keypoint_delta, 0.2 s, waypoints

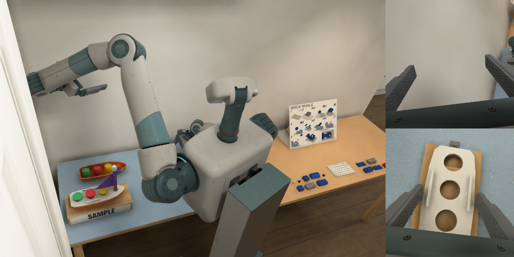R 10 1273 1270, -52 83 -19, -36 -1 93, 98. L -336 677 1123, 49 28 83, 72 41 -56, 128. Camera 1317, 7 63 77, 99 -11 0

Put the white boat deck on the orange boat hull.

R500500501489497526511500470 L500500500
